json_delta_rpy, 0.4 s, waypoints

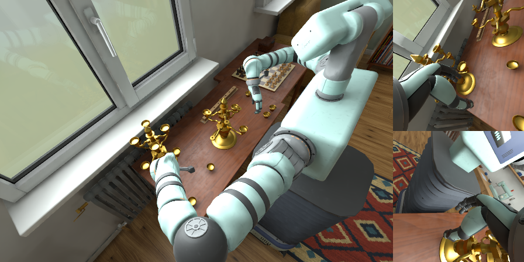R 305 -123 202, 2 2 -100, -72 70 0, 53, tips 13 6 104, 20 72 105, 5 72 105. L 394 372 220, 0 0 -100, -83 56 0, 56, tips 13 -6 105, 20 -74 105, 5 -74 105. Base. Camera 37 536 909, 46 -41 -79, -76 -64 -11

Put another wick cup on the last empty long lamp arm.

{"right": {"position": {"x": 63.3, "y": -128.9, "z": -18.3}, "rotation": {"roll": -0.9, "pitch": 1.3, "yaw": -1.1}, "thumb": {"thumb_x": 0.0, "thumb_y": 0.3, "thumb_z": 0.0}, "index": {"index_x": 0.0, "index_y": -0.3, "index_z": 0.0}, "middle": {"middle_x": 0.0, "middle_y": -0.6, "middle_z": -0.1}}, "left": {"position": {"x": -28.3, "y": -93.9, "z": -96.6}, "rotation": {"roll": -0.1, "pitch": -0.1, "yaw": -29.2}, "grip": 0.71, "thumb": {"thumb_x": 0.1, "thumb_y": 1.5, "thumb_z": -0.1}, "index": {"index_x": -0.5, "index_y": -0.9, "index_z": 0.0}, "middle": {"middle_x": 0.0, "middle_y": -0.3, "middle_z": 0.2}}, "base": {"forward": 0.1, "left": 0.0, "turn_left": 0.0}}
